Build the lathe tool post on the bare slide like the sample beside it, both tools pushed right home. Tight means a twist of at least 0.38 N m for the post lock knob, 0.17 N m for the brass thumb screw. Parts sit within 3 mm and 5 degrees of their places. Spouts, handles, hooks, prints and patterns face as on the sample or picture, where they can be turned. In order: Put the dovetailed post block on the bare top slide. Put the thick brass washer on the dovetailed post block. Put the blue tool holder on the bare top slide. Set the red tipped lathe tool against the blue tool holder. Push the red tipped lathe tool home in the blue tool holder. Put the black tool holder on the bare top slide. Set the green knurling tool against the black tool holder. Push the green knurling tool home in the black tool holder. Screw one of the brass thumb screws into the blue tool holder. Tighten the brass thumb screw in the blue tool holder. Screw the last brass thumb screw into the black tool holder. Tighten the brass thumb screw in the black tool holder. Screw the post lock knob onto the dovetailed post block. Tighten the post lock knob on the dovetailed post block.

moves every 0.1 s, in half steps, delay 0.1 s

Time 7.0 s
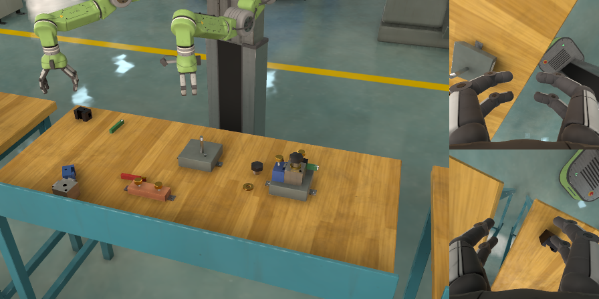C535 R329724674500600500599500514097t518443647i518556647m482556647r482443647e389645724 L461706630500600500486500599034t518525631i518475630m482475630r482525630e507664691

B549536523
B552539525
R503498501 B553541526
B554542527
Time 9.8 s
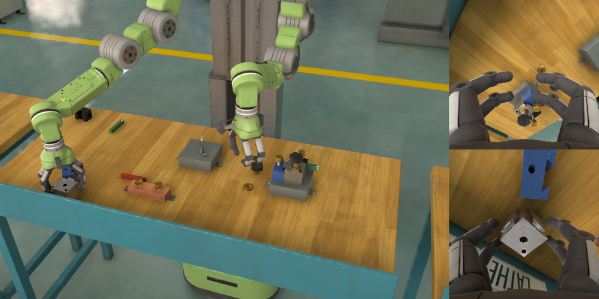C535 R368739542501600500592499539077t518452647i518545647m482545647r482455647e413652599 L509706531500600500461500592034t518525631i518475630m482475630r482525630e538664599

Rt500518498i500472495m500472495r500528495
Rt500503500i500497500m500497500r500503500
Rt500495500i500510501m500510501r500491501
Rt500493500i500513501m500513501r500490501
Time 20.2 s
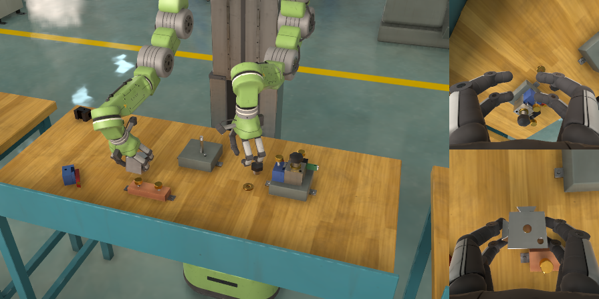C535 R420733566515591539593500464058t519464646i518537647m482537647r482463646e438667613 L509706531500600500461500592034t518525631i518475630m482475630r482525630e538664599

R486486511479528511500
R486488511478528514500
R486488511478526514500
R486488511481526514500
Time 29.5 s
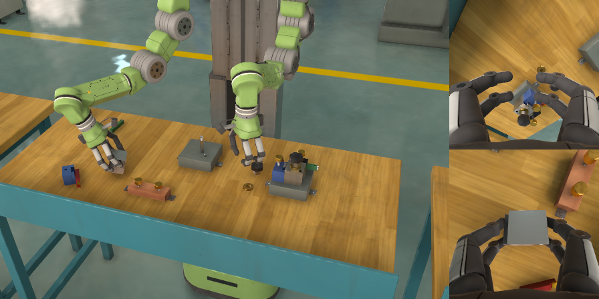C535 R403735572541591504509500400058t518464646i518538646m482538646r482464646e431677625 L509706531500600500461500592034t518525631i518475630m482475630r482525630e538664599

R508492502495492536500
R508490502495492536500
R508492502495490536500
R511494503493490538500
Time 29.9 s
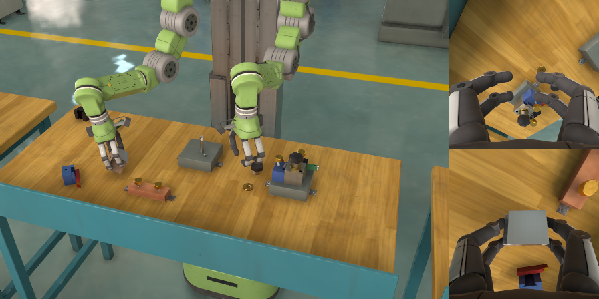C535 R403734571518598503514500401058t518464646i518538646m482538646r482464646e440680632 L509706530500600500461500592034t518525631i518475630m482475630r482525630e538664599

R511494503492490536500
R509494504492492536500
R509496504492492536500
R509498504490492537500
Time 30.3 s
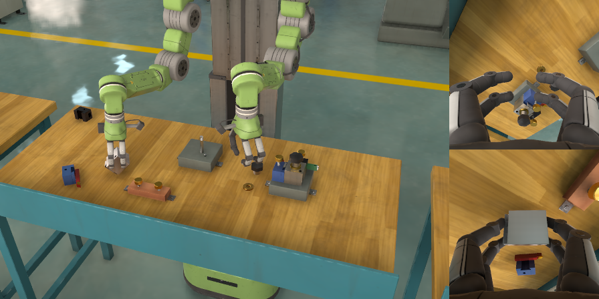C535 R404734572488599498522500402058t519464646i518538646m482538646r482464646e448684641 L509706530500600500461500592034t518525631i518475630m482475630r482525630e538664599

R509500504489490535500
R509500506489490535500
R509502506489490535500
R508502505487492536500
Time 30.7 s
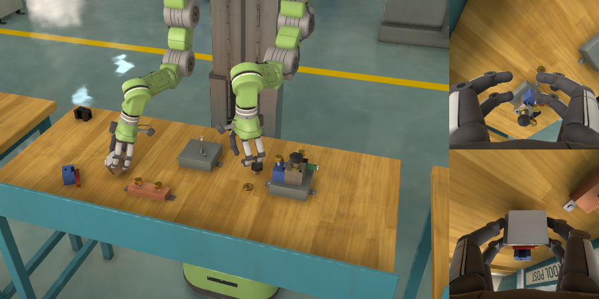C535 R404736572465593490527500404058t519464646i518538646m482538646r482464646e453685651 L509706530500600500461500592034t518525631i518475630m482475630r482525630e538664599

R508506505487492536500
R508508505487494536500
R506514506488496534500
R505516504489498531500
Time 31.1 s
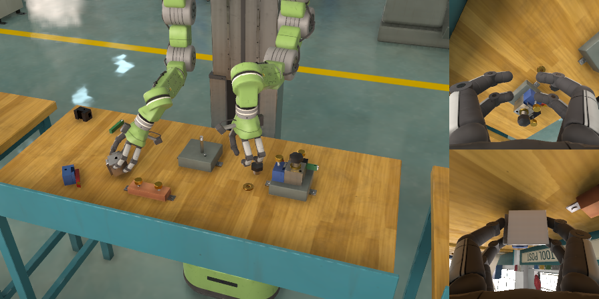C535 R405738572441578480533500406058t519464646i518538646m482538646r482464646e453686661 L509706530500600500461500592034t518525631i518475630m482475630r482525630e538664599

R505512504491500520500
R504508502
hold
hold
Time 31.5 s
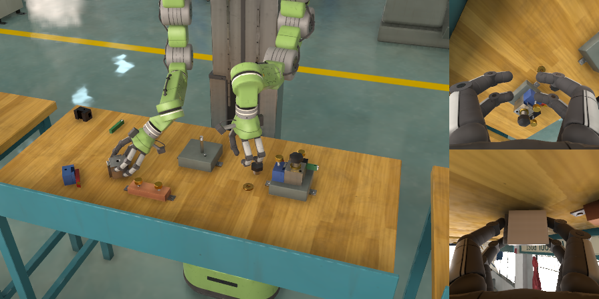C535 R405742572430567475534500406058t519464646i518538646m482538646r482464646e452686664 L509706530500600500461500592034t518525631i518475630m482475630r482525630e538664599

hold
R501500502t500519496i500471493m500471493r500528493
Rt500499500i500499500m500499500r500501500
R502498503i500501500m500501500r500499500
Rt500499500i500501500m500501500r500498500
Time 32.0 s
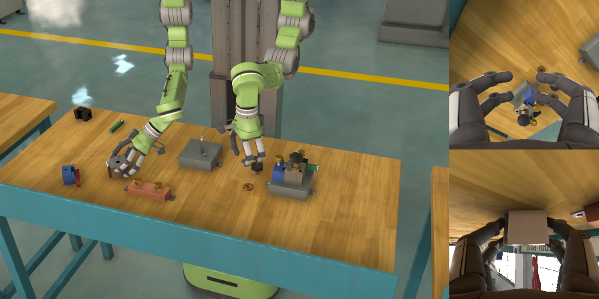C535 R405742572430567475534500406060t519463646i518539647m482539647r482463647e452686663 L509706531500600500461500592034t518525631i518475630m482475630r482525630e538664599

Rt500499500i500501500m500501500r500498500
Rt500498500i500501500m500501500r500498500
Rt500491500i500507500m500507500r500492500
Rt500486500i500514499m500514499r500487500
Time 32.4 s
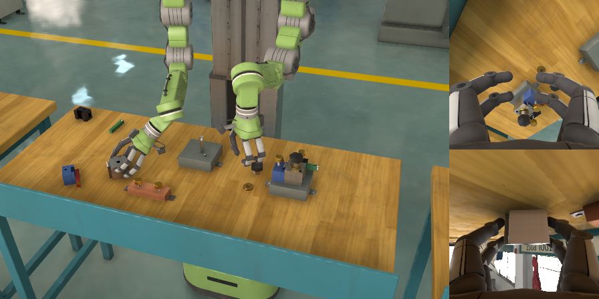C535 R405742572430567475534500406065t519461646i518542647m482542647r482461647e452686664 L509706531500600500461500592034t518525631i518475630m482475630r482525630e538664599

Rt500484500i500516500m500516500r500484500
Ri500510500m500510500
Ri500503500m500504500
hold
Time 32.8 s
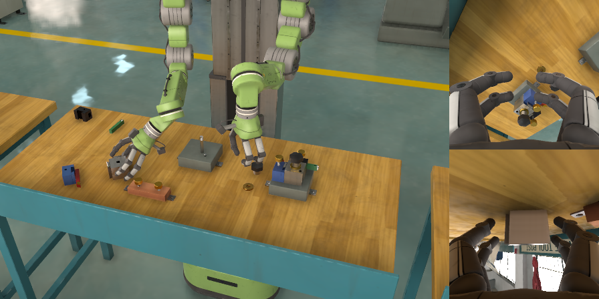C535 R405742572430567475534500406097t519444646i518557647m482557647r482445647e452686664 L509706530500600500461500592034t518525631i518475630m482475630r482525630e538664599

hold
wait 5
R499492503505500492500
R498480501510500478500
R496472500514490463500
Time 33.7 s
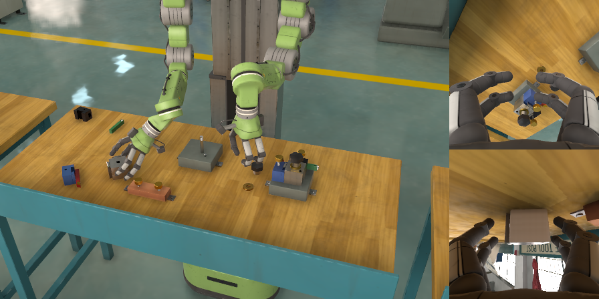C535 R405741572431568476534500406097t519443646i518556647m482557647r482443647e452686663 L509706530500600500461500592034t518525631i518475630m482475630r482525630e538664599

R494466501521474454500
R492466503523458455500
R493468500524448459500
R493476500525442468500
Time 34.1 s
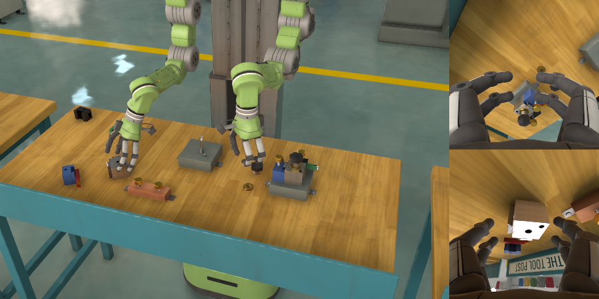C535 R404735572463590477553500415097t519443646i518557647m482557647r482443647e455685659 L509706531500600500461500592034t518525631i518475630m482475630r482525630e538664599

R494482499521434477500
R494484499518430484500
R496486500517430489500
R496488500519430493500
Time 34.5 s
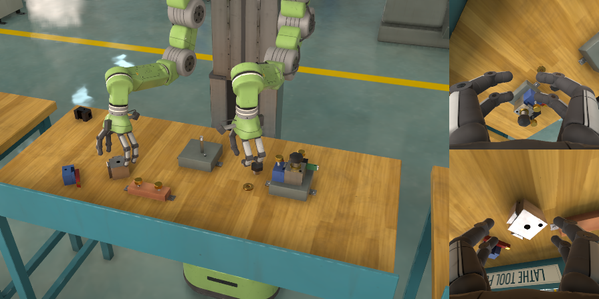C535 R404732572487597480583500444097t519443646i518557647m482557647r482443647e452684649 L509706530500600500461500592034t518525631i518475630m482475630r482525630e538664599

R497490499520430494500
R498490497521430496500
R499494498522430501500
R499494498518428503500
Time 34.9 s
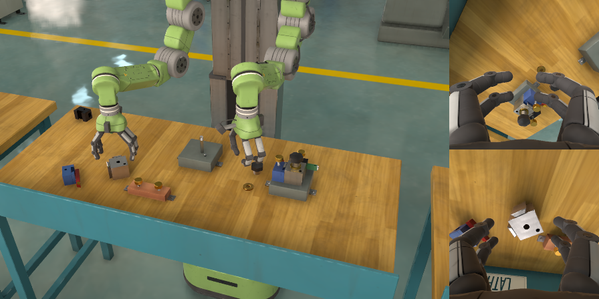C535 R403730571500600492600500498097t519443646i518557647m482557647r482443647e447681640 L509706531500600500461500592034t518525631i518475630m482475630r482525630e538664599

R500494500511428503500
R500494500506428501500
R501496502503428501500
R501496502500428500500
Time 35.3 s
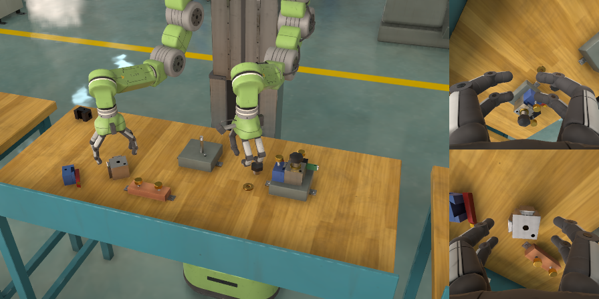C535 R403729571500600500587500549097t519443646i518557647m482557647r482443647e444677636 L509706530500600500461500592034t518525631i518475630m482475630r482525630e538664599

R499498503498426501500
R499500503498434501500
R501498502500448500500
R501498502500466500500
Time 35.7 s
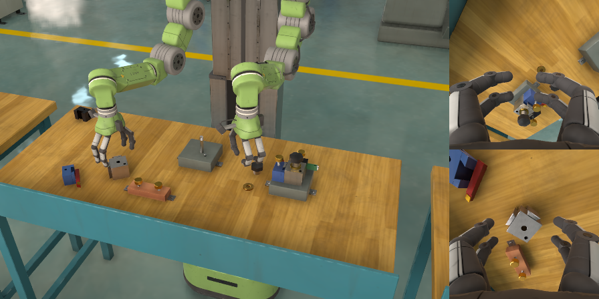C535 R403729571500600500557500582097t519443646i518557647m482557647r482443647e444676636 L509706531500600500461500592034t518525631i518475630m482475630r482525630e538664599

R501498502500484500500
hold
hold
R500512500t500507500i500497500m500497500r500502500
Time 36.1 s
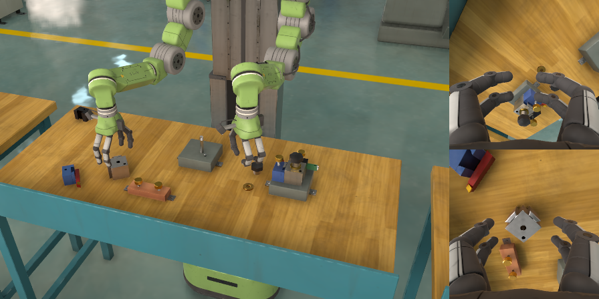C535 R403729571500600500544500590097t519443646i518557647m482557647r482443647e444675636 L509706530500600500461500592034t518525631i518475630m482475630r482525630e538664599

R500526500t500509500i500492500m500492500r500508500
R500534500t500507500i500488500m500488500r500512500
R500534500t500505500i500495500m500495500
R501532502t500505500i500495500m500495500r500505500
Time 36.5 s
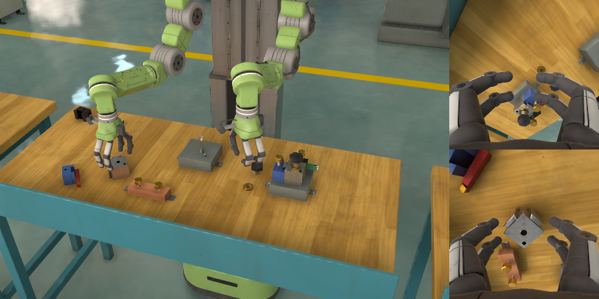C535 R403733571500600500544500590083t519451646i518550647m482550647r482450647e444677636 L509706531500600500461500592034t518525631i518475630m482475630r482525630e538664599

R501524502t500499501i500493500m500493500r500506500
R503514501t500511500i500474497m500474497r500523497
R501504502t500499500i500499500m500499500r500500499
Rt500501499i500507500r500494500
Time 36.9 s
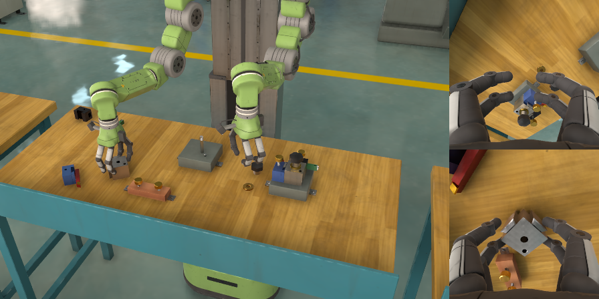C535 R403739571500600500544500590067t519455647i518538646m482539646r482461646e444678636 L509706531500600500461500592034t518525631i518475630m482475630r482525630e538664599

Rt500497500i500511501m500510501r500492501
Ri500506500m500505500
Rt500506500i500492500m500492500r500508500
R501502502t500511500i500488500m500488500r500511500
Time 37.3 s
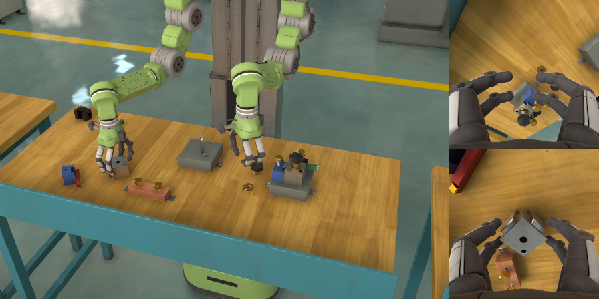C535 R403739571500600500544500590073t519456647i518545647m482545647r482455647e444678636 L509706531500600500461500592034t518525631i518475630m482475630r482525630e538664599

Rt500512500i500488500m500488500r500511500
R501504502t500512500i500488500r500499500
Rt500501500i500498500m500498500r500502500
Rt500513497i500479495m500477495r500522495
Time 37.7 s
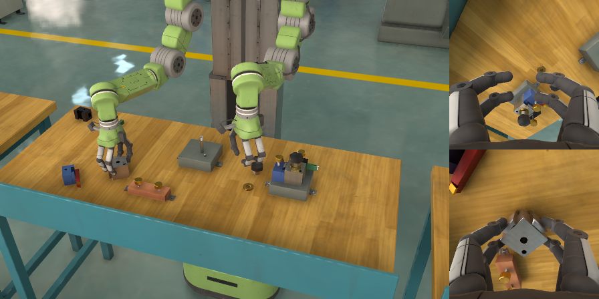C535 R403740571500600500544500590053t519465647i518535647m482537647r482462647e444678636 L509706530500600500461500592034t518525631i518475630m482475630r482525630e538664599

Rt500527491i500461485m500459485r500542485
Rt499537484i500451475m500448475r500553475
R501500502t499536485r500552476
Rm500450476r500551477
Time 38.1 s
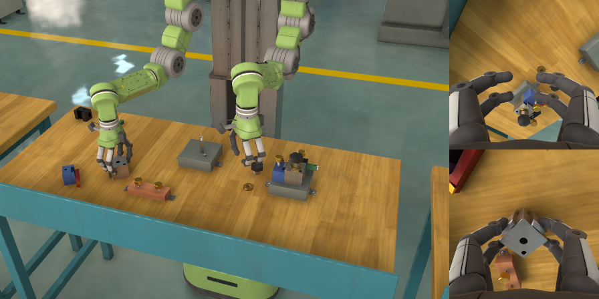C535 R403740571500600500544500590048t520468646i518531646m482534646r482464646e444678636 L509706530500600500461500592034t518525631i518475630m482475630r482525630e538664599

hold
R501490502
R501482502
R500474500
R500468500
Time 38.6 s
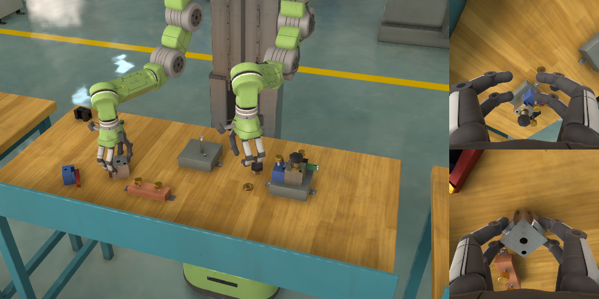C535 R403739571501600501544499590047t520468646i518531646m482534646r482464646e444678636 L509706530500600500461500592034t518525631i518475630m482475630r482525630e538664599

R503474501
R503476501
hold
hold
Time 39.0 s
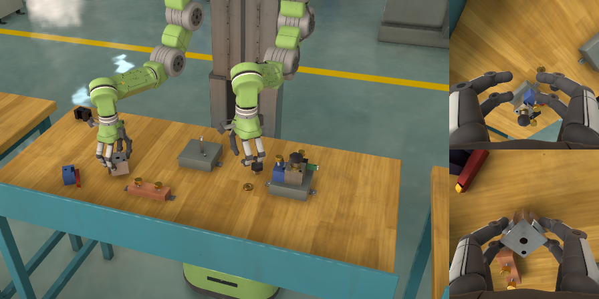C535 R403735571500600500544500590047t520468646i518531646m482534646r482464646e444677636 L509706531500600500461500592034t518525631i518475630m482475630r482525630e538664599

R501474497500502500500
R504450491500506500500
R525430475498512501500
R550428464500518500500
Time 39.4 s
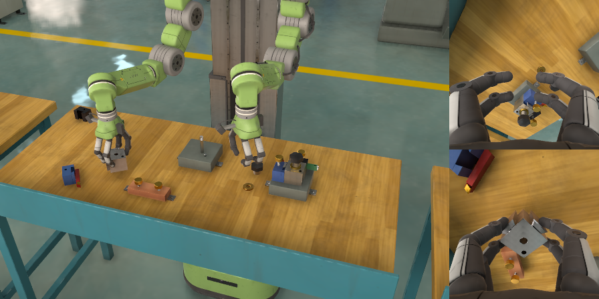C535 R403730569500600500547500588047t520468646i518532646m482534646r482464646e444676635 L509706530500600500461500592034t518525631i518475630m482475630r482525630e538664599

R574430463500522500500
R591434471500524500500
R602442486499524498500i501452476m501450476r501551477
R605448498499524498500i501452476m501450476r501551477
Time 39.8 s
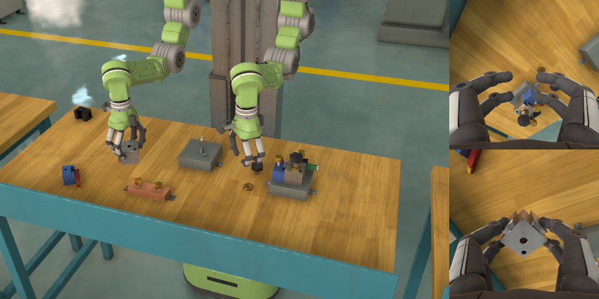C535 R416718563500600500559500581047t520468646i518531646m482534646r482464646e445673633 L509706530500600500461500592034t518525631i518475630m482475630r482525630e538664599

R606458511499524498500i501452476m501450476r501551477
R608464522499524498500i501452476m501450476r501551477e518488529
R607472535500524500500i501452476m501450476r501550477
R603476544502524499500i502452476m502450476r502550477
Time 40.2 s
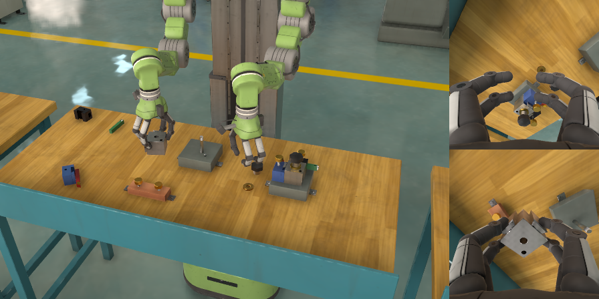C535 R442710565499600499574501568047t520468646i518531646m482534646r482464646e450671637 L509706530500600500461500592034t518525631i518475630m482475630r482525630e538664599

R598482554501524497500i502452476m502450476r502551477
R593486562501524497500i502452476m502450476r502550477
R584494570501522497500i502452476m502450476r502550477
R572502573501520497500i502452476m502450476r502550477
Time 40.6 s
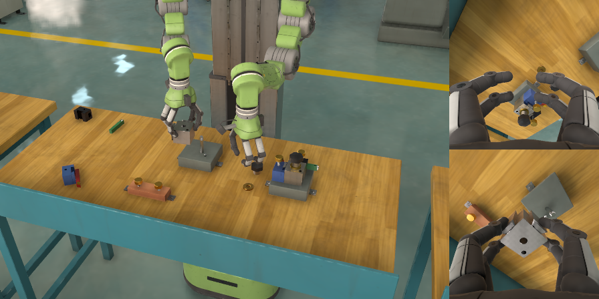C535 R462707576499600500585501553047t520468646i518531646m482534646r482464646e451671646 L509706530500600500461500592034t518525631i518475630m482475630r482525630e538664599

R554506563502514499500i502452476m502450476r502550477
R535508549502506499500i502452476m502450476r502550477
R517504527t498533487i502452476m502450476r502550477
Ri502452476m502450476r502550477e493472519
